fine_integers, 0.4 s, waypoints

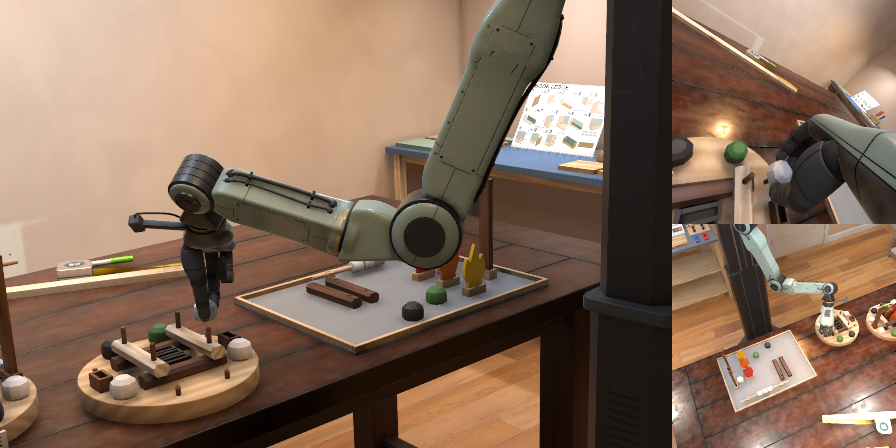R 588 211 1006, 0 0 -100, 74 -67 0, 31, tips 19 31 148, 30 82 150, 8 81 149, -14 52 67. Base. Camera -618 1059 1504, 70 -67 -25, -70 -71 -5
58808,21072,100619,28693,12737,8,3119,1916,3124,14843,3022,8221,14967,765,8085,14943,-1390,5211,6700,0,0,0

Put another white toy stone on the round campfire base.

58874,20989,99239,26922,16133,-49,1638,1895,4849,14366,2954,7611,14841,742,7091,14573,-1388,5215,6692,0,1,0
